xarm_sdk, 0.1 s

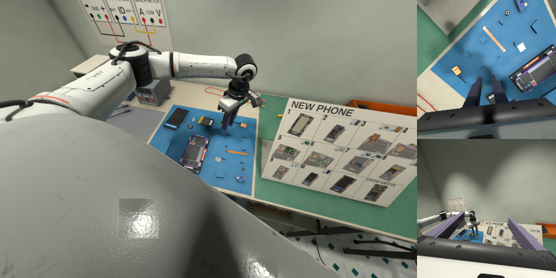R 315 -279 470, 69 72 -7, 67 -67 -31, 128. L 522 214 61, -1 9 -100, -98 20 2, 28. Base. Head 35 53. Camera 130 42 523, 49 34 -80, 58 -82 0
right.set_servo_cartesian([314.5, -278.7, 469.7, -102.7, -71.3, -31.6])
right.set_gripper_position(850)
left.set_servo_cartesian([522.3, 214.3, 61.4, 178.7, 5.0, -101.4])
left.set_gripper_position(183)
base.move(0.0, 0.0, 0.0)
head.move(35.1, 53.5)

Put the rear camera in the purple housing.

right.set_servo_cartesian([314.4, -278.6, 469.7, -102.5, -71.3, -31.7])
left.set_servo_cartesian([545.9, 202.8, 61.1, 179.1, 9.0, -119.4])
base.move(0.2, 0.1, 0.0)
head.move(35.0, 53.4)
